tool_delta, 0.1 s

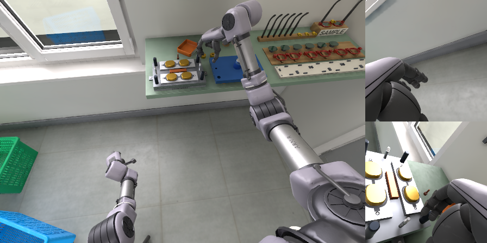R 110 463 591, 0 100 1, -79 -1 62, 52, tips 16 13 125, 23 79 125, 5 79 125, -11 40 66, -27 38 59. L -346 905 242, 0 100 0, 62 0 -78, 96, tips 15 12 123, 26 -105 124, 5 -106 125, -16 -106 122, -40 -102 103. Base. Camera 1384, 0 87 49, 100 0 0

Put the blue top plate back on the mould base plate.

R478478499500500518498t500502500i500500500m500499500r500501500l500500501 L500500500500500500500 B500500500
